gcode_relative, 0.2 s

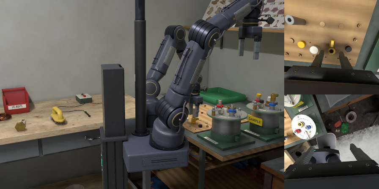R 413 -162 495, 0 0 -100, 0 -100 0, 110. L 370 336 75, 0 0 -100, 29 -96 0, 46. Base. Camera -293 -1360 655, 19 95 -25, 98 -20 -1

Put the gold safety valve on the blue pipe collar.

T2 G91 G1 X-1.1 Y0.4 Z-14.6 A0.0 B0.0 C-1.0 S45.8
